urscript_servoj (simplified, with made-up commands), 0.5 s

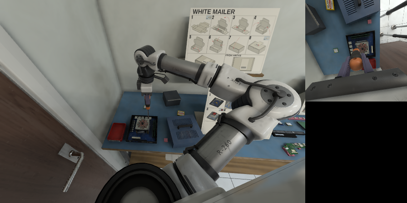R joints 79 111 -76 117 -65 92 147, 628 -108 249, 0 -1 -100, -96 28 0, 31. Torso joints 678. Base. Head -16 45. Camera 248 -23 622, 68 -20 -71, -28 -96 0
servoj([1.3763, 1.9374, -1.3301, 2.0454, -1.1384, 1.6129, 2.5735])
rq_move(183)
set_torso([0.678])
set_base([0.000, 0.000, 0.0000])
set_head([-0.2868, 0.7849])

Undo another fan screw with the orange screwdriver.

servoj([1.3750, 1.9305, -1.3443, 2.0508, -1.1511, 1.6023, 2.5741])
rq_move(205)
set_head([-0.2855, 0.7848])
